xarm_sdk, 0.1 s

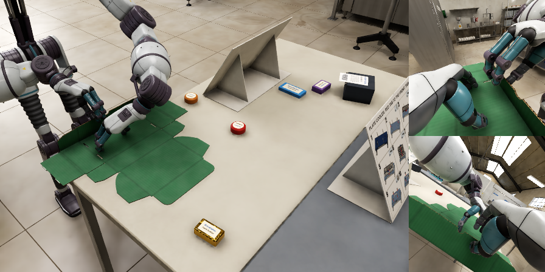R 531 -58 883, 52 5 -85, 85 9 52, 35, tips 22 30 153, 30 85 155, 6 86 154. L 611 -57 828, -43 -5 -90, -2 100 -5, 85, tips 22 -7 153, 30 -109 155, 5 -116 154. Base. Camera 1503 -543 1618, -52 57 -63, 74 67 0
right.set_servo_cartesian([531.0, -57.7, 883.3, 148.5, 0.2, 95.9])
right.set_gripper_position(252)
right.move_thumb(21.9, 29.7, 153.2)
right.move_index(29.7, 85.3, 154.6)
right.move_middle(5.9, 85.6, 154.4)
left.set_servo_cartesian([611.1, -57.4, 827.6, -176.9, -25.7, 179.8])
left.set_gripper_position(610)
left.move_thumb(21.6, -6.5, 153.2)
left.move_index(29.7, -108.7, 154.7)
left.move_middle(4.9, -116.0, 154.3)
base.move(0.0, 0.0, 0.0)

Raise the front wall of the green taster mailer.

right.set_servo_cartesian([554.6, -59.2, 875.0, 149.9, 0.0, 93.9])
right.set_gripper_position(127)
right.move_thumb(22.4, 38.7, 151.5)
right.move_middle(5.9, 85.3, 154.4)
left.set_servo_cartesian([608.1, -54.4, 815.5, -179.8, -26.5, 180.9])
left.set_gripper_position(592)
left.move_thumb(21.8, -6.5, 153.2)
left.move_index(29.7, -108.9, 154.7)
left.move_middle(2.9, -110.0, 156.3)
base.move(-0.1, -0.1, 0.0)
